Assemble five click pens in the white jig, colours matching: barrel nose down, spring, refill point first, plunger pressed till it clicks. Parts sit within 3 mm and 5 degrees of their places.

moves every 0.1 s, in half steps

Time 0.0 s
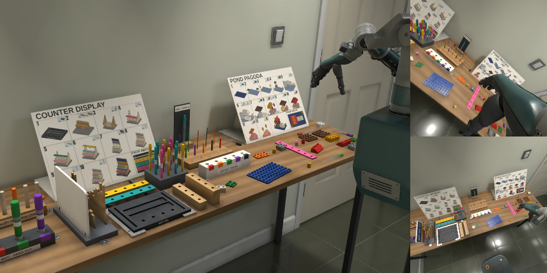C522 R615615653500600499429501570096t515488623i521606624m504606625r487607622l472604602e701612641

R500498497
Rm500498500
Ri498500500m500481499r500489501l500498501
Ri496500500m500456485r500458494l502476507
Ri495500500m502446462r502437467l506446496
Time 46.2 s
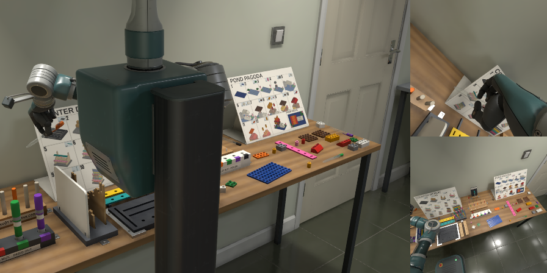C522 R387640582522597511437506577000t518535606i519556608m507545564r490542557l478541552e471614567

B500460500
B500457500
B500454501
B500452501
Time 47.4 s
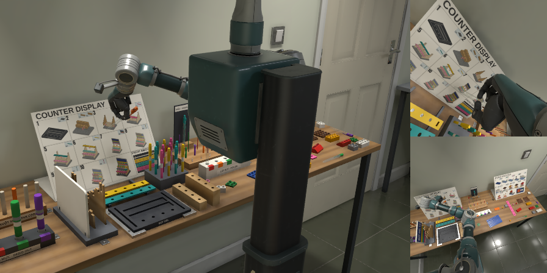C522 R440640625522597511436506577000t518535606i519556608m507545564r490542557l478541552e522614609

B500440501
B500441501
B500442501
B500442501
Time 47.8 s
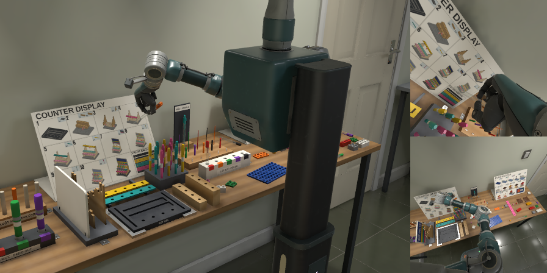C522 R459640641522597511436506577000t518535606i519556608m507545564r490542557l478541552e542614626

B500443501
B500445500
B500447500
Rt500503499 B500449501
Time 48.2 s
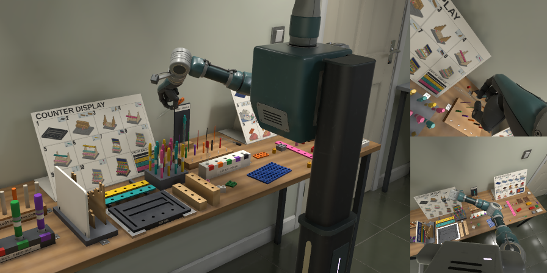C522 R478640656522597511436506577000t518535606i519556608m507545564r490542557l478541552e561614641

B500451501
B500454501
B500456500
B500459500
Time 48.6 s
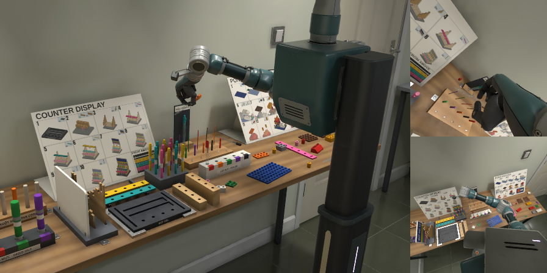C522 R493640669522597511436506576000t518535606i519555608m507545564r490542557l478541552e576614654

B500463500
B500466501
B500470501
B500474501
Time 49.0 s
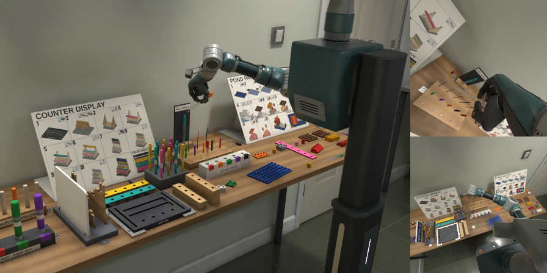C522 R504640678521597511436506576000t518535606i519555608m507545564r490542557l478541552e588614664

B500478500
B500481500
B500485500
B500490500
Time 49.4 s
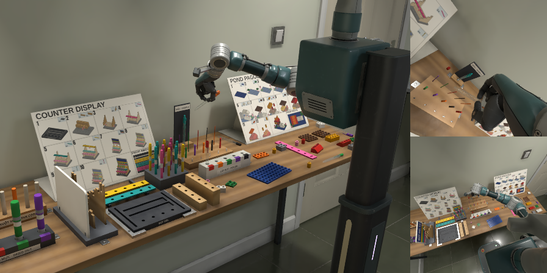C522 R510640683521597511436506576000t518535606i519555608m507545564r490542557l478541552e594614669

B500494500
hold
hold
hold
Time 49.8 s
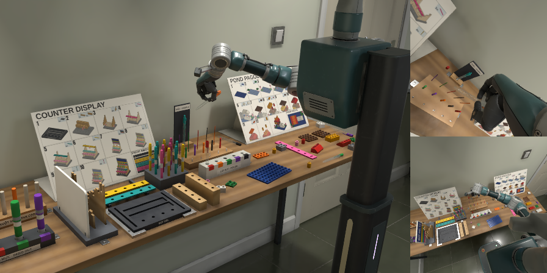C522 R510640683522597511436506576000t518535606i519555608m507545564r490542557l478541552e595614670

hold
hold
R500500497
R500512497e499512498
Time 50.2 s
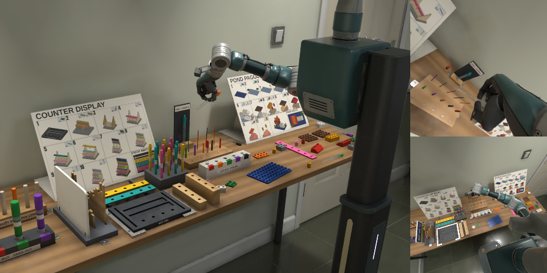C522 R510640683521597511436506576000t518535606i519555608m507545564r490542557l478541552e595614670

R499528496e499528498
R500544497e499540498
R499548498e500544500
R500546497e500544500
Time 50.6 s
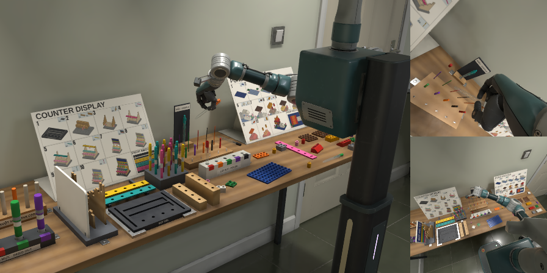C522 R510650683521597511436506576000t518535606i519555608m507545564r490542557l478541552e596622670

R500540497e498542501
R500536497e498540501
R500526497e496536501
R499512496
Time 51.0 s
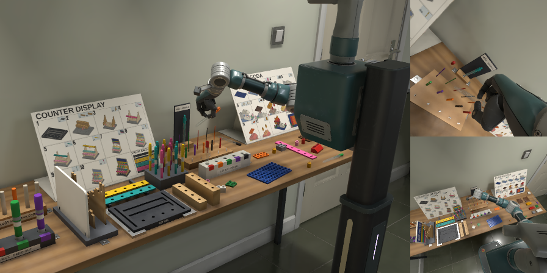C522 R510658683522597511436506576000t518535606i519555608m507545564r490542557l478541552e596631670

hold
hold
R500500497
hold
R499496498
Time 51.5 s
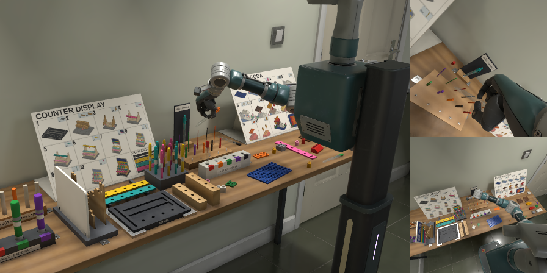C522 R510657683522597511436506576000t518535606i519555608m507545564r490542557l478541552e595631670

R500482497
R500466497
R503458498
R510462498
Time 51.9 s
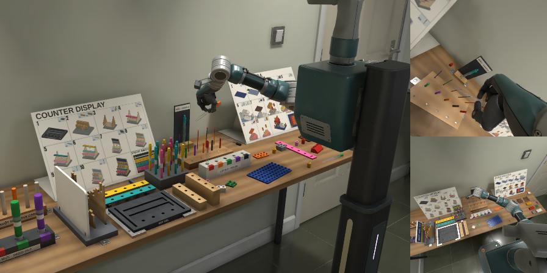C522 R511650683521597511436506576000t518535606i519555608m507545564r490542557l478541552e594629671

R539484497500504500500
R571510496501508502500
R591530494503520505500t500504498m500499500
R597538495505530507500t500505497i501495497e576538507
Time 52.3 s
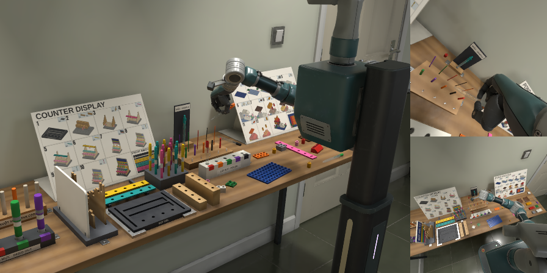C522 R526653683520598510444503583000t518535606i519555608m507545564r490542557l478541552e605633673

R591540494503536505500t500506497i501494497m500500499e570534502
R587540495501538502500t500507497i501493496
R583538493500538500500t500508496i501492495r499501499l501501499e559518500
R579536493500538500500e560474526
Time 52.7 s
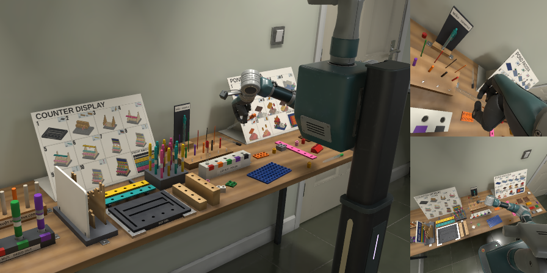C522 R545662682519598506469501595000t518535606i519555608m507545563r490543556l478542551e620639673

R577536495500536500500e559440542
R577536497499538498500e555434540
R578536496499538498500e548442530
R577536495499538498500e544454520
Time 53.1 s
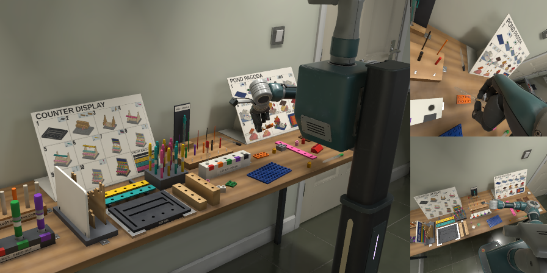C522 R563670681521598500497501600000t518535606i519555608m507545563r489543556l478542551e631627681

R580538495499538498500e544464513
R580542495498538497500e546476507
R585544496499538496500e549488500
R588546497501534494500t501507497i502493496e554498494
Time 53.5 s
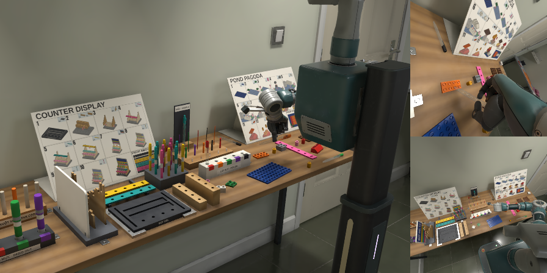C522 R581680681522597494525501597000t518535606i519555608m507545563r489543556l478542551e642621683

R585548496502526496500t500504498i501495497e555488495
R575546496502516499500i501496498e554486494
R549540497500508500500m500500501r500500501l500499501e539496492
R524536495e517506493
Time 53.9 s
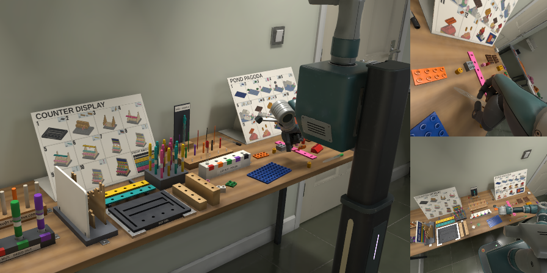C522 R595689680522597491535500593000t518535606i519555608m507545564r490543557l478542551e652620681

R508532497
R500530497
R500528497
R500526497
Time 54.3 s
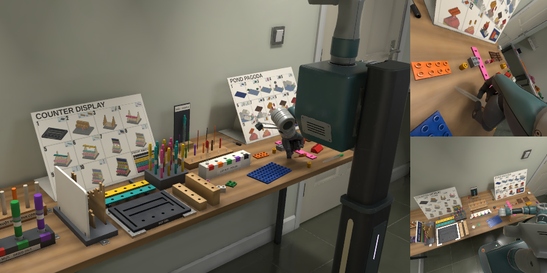C522 R596696680522597491535500594000t517535606i519556608m507545564r490543557l478541552e652622680

R499516498502500499500
hold
hold
hold
R500500497
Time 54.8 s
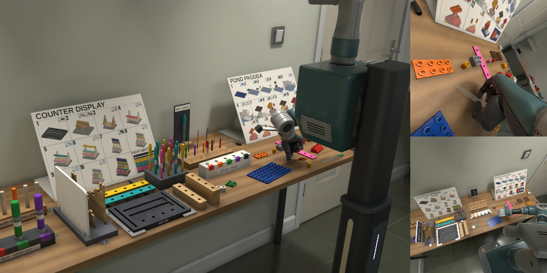C522 R596697680523597492535500594000t517535606i519556608m507545564r490543557l478541552e651624680

R500504497
R500508497
R499508498
R499508498
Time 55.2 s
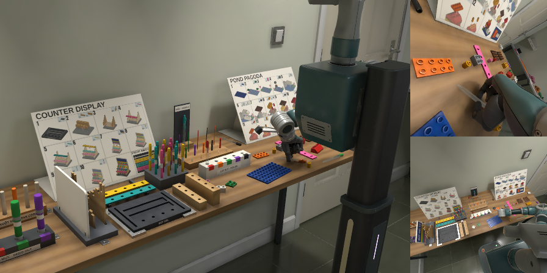C522 R596699680523597492535500594001t517535606i519556608m507545564r490543557l478541552e651624680

R499508498
R500510497
R500498497t502504499i501495497
hold
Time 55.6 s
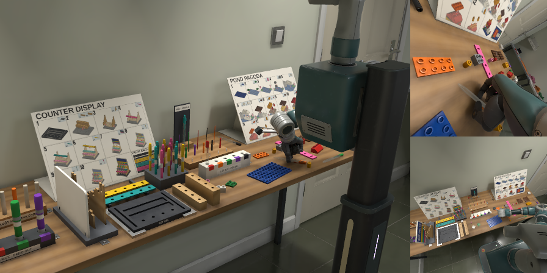C522 R596699680522597492535500594001t517535606i519556608m507545564r490543557l478541552e651625679

Rm500500499r500500499
Rt501505498l500501499
hold
hold
Rt500503499i500497498
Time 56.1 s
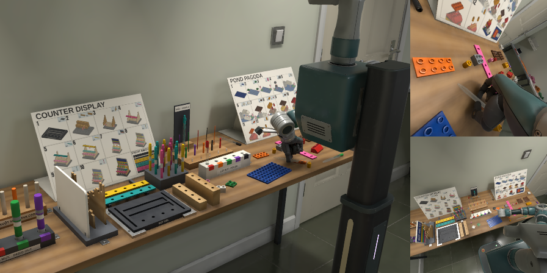C522 R596700680523597492535500594001t518535606i519556608m507545563r490543556l478542551e651625679

Rt500501500i500499500
Rt500499500i500501500
Rt500498500i500502500
R499500498t500497500
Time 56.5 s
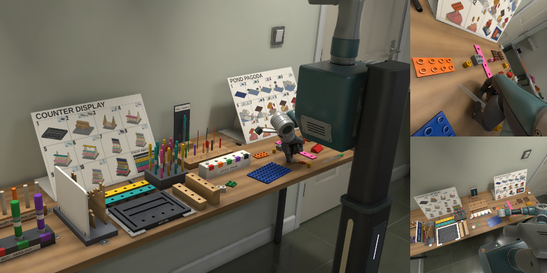C522 R596699680523597492535500594002t517534606i519557608m507545563r490543556l478542551e651625679

Rt500497500i500503500
Rt500494501i499508500m500499503r500498502l501498502
Rt500497500i499507500m500499507r500499504l500499503
Rm500498507r500499503l500499504
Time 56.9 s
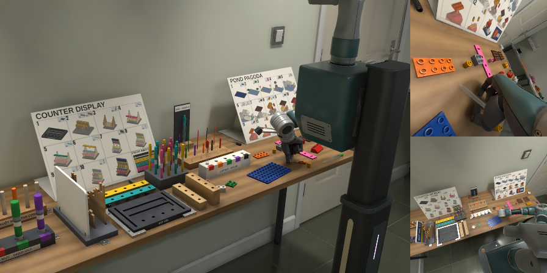C522 R596700680523597492535500594011t517528607i518564608m507544566r490542558l478541553e651625680

Rm499500506r500499507
R500494497m499500504r500499505l502498504
R500476497m500500503r500499505l501498503
R499462498496496498500m500500502r500500502l501499503
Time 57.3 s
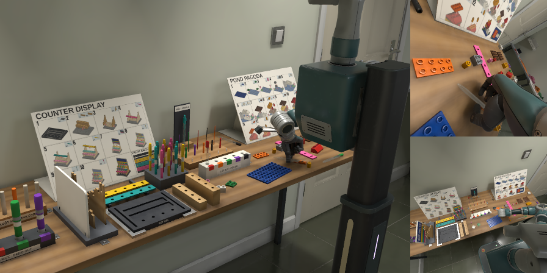C522 R596698680523597492535500594011t517529606i518565608m506543573r490540565l479539557e652624680

R499464498487490495500
R500474500478482493500
R500482500475478493500i499500500l500500501
R499486498474478491500
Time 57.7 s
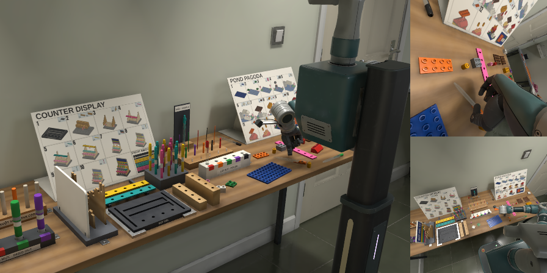C522 R596692680528594481524512596011t518529606i518565608m506543574r490540566l479539559e654619681

R499488498473476490500
R499490498473476490500
R500492500475476493500
R500492500475474496500
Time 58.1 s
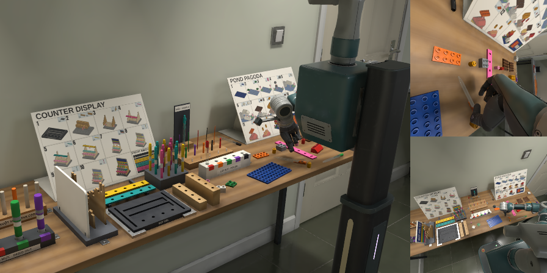C522 R596689680539587469508530595011t518529606i517565608m506543574r490540566l478539559e655617682

R500492500473474497500
R499490498473474497500
R499492498476474497500
R499492498476474497500e502486503
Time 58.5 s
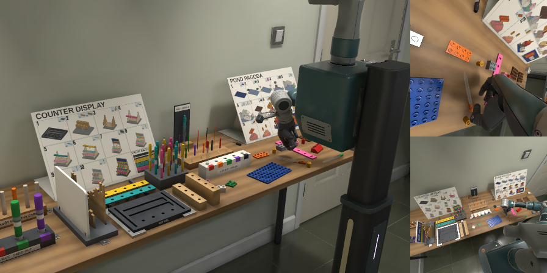C522 R597687680548579462491548587011t518529606i517565608m506543574r490540566l478539559e656614682

R499492498476474500500e502486503
R499492498476472500500
R500492500477472502500
R500492500476472505500
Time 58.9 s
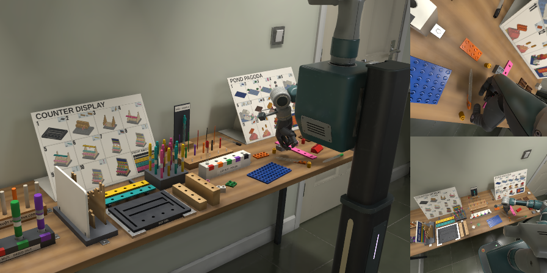C522 R597686680557571458474563573011t518529606i517565608m506543574r490540566l478539559e656612682

R499494498477472506500
R500494497477472506500
R500492497479472508500
R499492498479472508500
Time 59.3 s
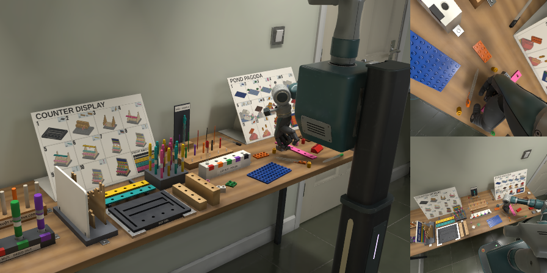C522 R597684680562567459457573553011t518529606i517565608m506543574r490540566l478539559e658611682

R499492498480472509500
R499494498481472511500
R500494497481470511500
R500492497481470511500
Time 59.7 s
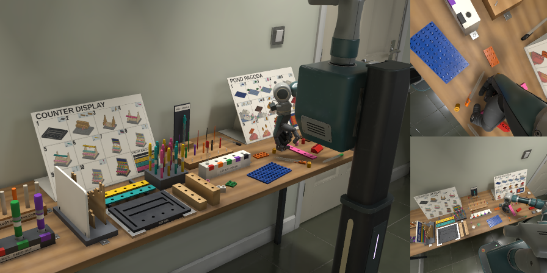C522 R597683680566566463442575531011t518529606i517565608m506543574r490540566l478539559e659611682

R499492498482472513500
R499492498483472514500
R500494497484472516500
R500494497485472518500
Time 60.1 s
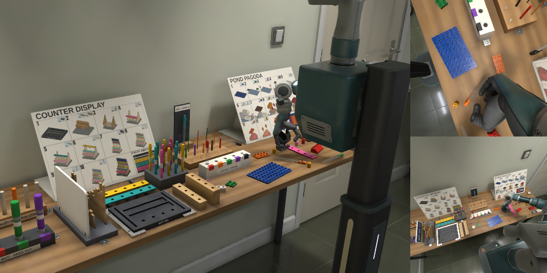C522 R597681680566568468430571507011t518529606i517565608m506543574r490540566l478539559e660611681

R500496497487472519500
R502500496487472519500
R502502496489472520500e512494496
R500504497491472521500
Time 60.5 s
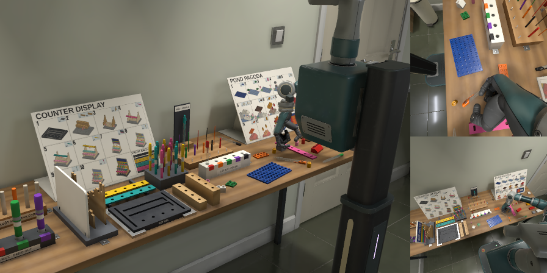C522 R597682680561575474421560484011t518529606i517565608m506543574r490540566l478539559e663611680

R498506497491472521500
R499506496491472521500
R500504497493474525500
R500506497494474526500
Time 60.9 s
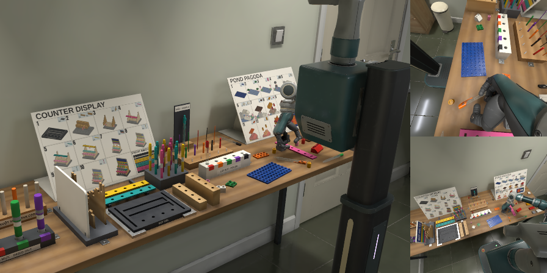C522 R596683681552583481418543464011t518529606i517565608m506543574r490540566l478539559e665611679

R500506497496474525500
R500506497496476525500
R500504497498476526500
R502506496500474527500
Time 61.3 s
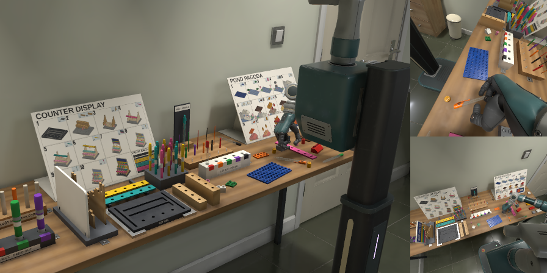C522 R596685681538592487419526447011t518529606i517565608m506543574r490540566l478539559e669611677

R500504497501476529500
R500506497502478528500
R500506497505478528500
R500506497506478530500
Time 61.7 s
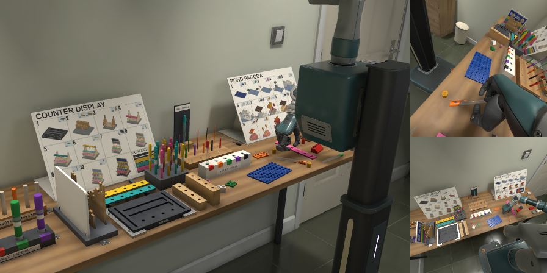C522 R595687681519598493426510434011t518529606i517565608m506543574r490540566l478539559e673611675

R500504497506478530500
R502506496508478529500
R502506496510478527500
R500506497511480529500
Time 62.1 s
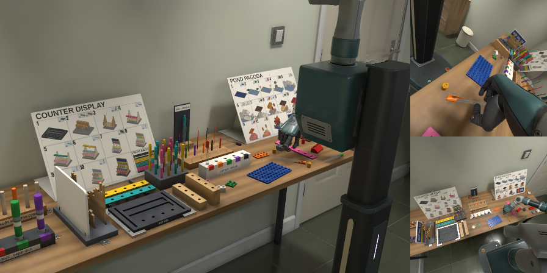C522 R595688681498600500437499422011t518529606i517565608m506543574r490540566l478539559e678610672

R500506497512480528500
R500506497515482528500
R500506497515482528500
R503506498515482528500
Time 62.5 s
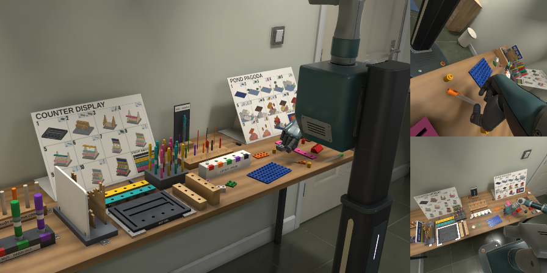C522 R594690681475597508449494414011t518529606i517565608m506543574r490540566l478539559e682609670

R502506496518484529500
R502508496521484527500
R500510497520486525500
R500512497518488522500
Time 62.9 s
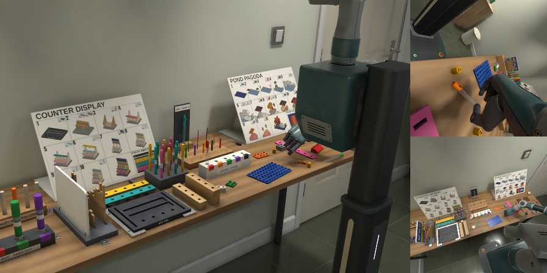C522 R593691681455587517460497408011t518529606i517565608m506543574r490540566l478539559e686608667

R500516497513490515500
R500514497507494510500
R499508498
hold
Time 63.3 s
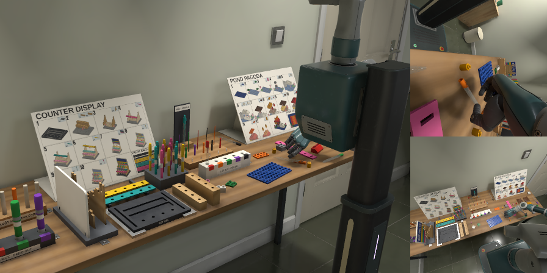C522 R593694681447582520464500407011t518529606i517565608m506543574r490540566l478539559e686609666

hold
R499498496
R498500494
R497504492
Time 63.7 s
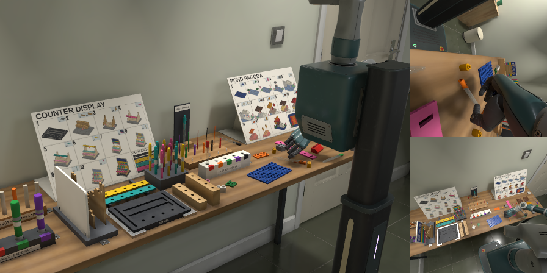C522 R593694681447582520464500407011t518529606i517565608m506543574r490540566l478539559e686609666

R493506490501498502500
R494508492
R498510494502498499500
R499510496
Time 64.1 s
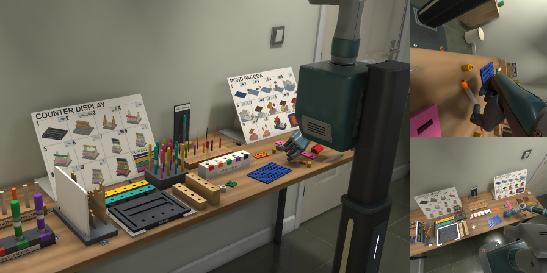C522 R592696680446582520466500406011t518529606i517565608m506543574r490540566l478539559e685610666

R499510498e493502505
R499510498
R499508498
R500510497
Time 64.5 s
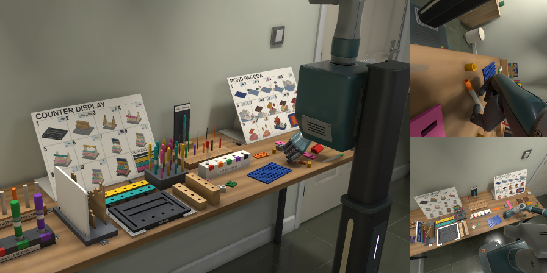C522 R592699680446582520466500406011t518529606i517565608m506543574r490540566l478539559e684611667

R500510497
R500510497
R500498497
hold
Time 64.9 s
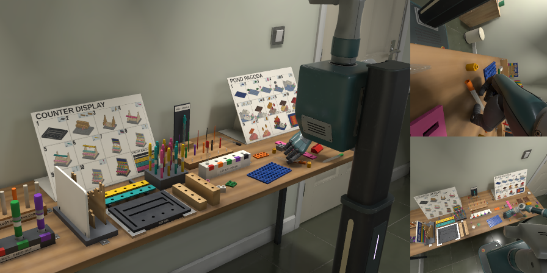C522 R592699680446582520466500406011t517529606i517565608m506543574r490540566l478539559e684612667

hold
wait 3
Rt500503500i500497500
Rt500505500i501495500
Ri501495500
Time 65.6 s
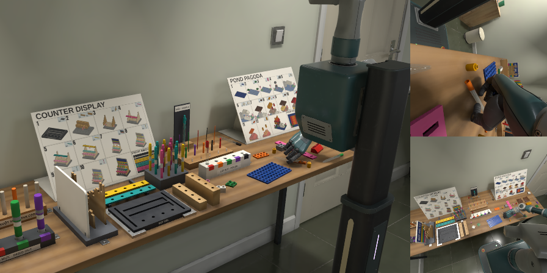C522 R592699680446582520466500406007t517531606i518563608m506543574r490540566l478539559e684612667

R500500497i501495500
Ri500495500
Rt500501500i500495500
Rt500502500i500495500
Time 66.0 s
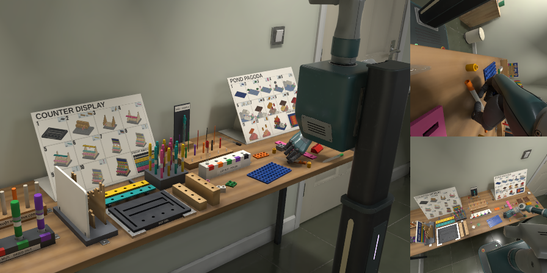C522 R592699680446582520466500406002t517534606i518558608m506543574r490540566l478539559e684612667

Ri500499500
R499502498t501502498i501497498
Rt501505497i501494496m500500497r500500497l501501498
R499502498t501507496i502492495
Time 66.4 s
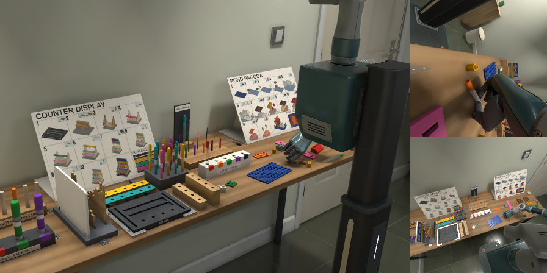C522 R592699680446582520466500406000t518535606i519556607m506543573r490540565l479539559e684612667

R499502498m500500497r500500497l501501497
R499502498t501508496i502492496m500500497r500500497
Ri501492497m500500497l500500498
R499504498m500500497r500500497l500500498
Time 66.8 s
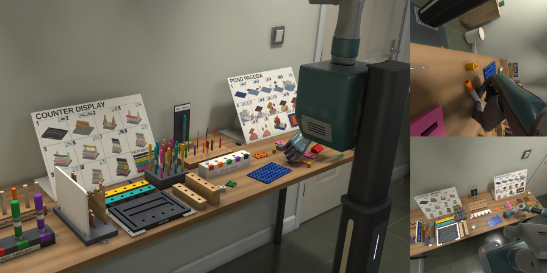C522 R592699680446582520466500406000t518535606i520556607m506543569r490540561l479540556e684612667

hold
Rm500500497r500501497l500501498
hold
Rm500500497r500501498l500501498
hold
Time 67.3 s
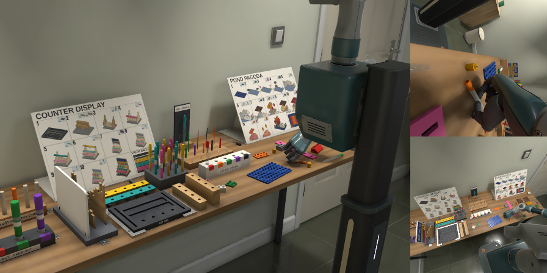C522 R592699680446582520466500406000t518534606i520556607m506543564r490541558l478541552e684612667

hold
R500486500m500501499r500501499l500501499
R499468498500502500500
R492448496494504499500i500494497m500501499r500501499
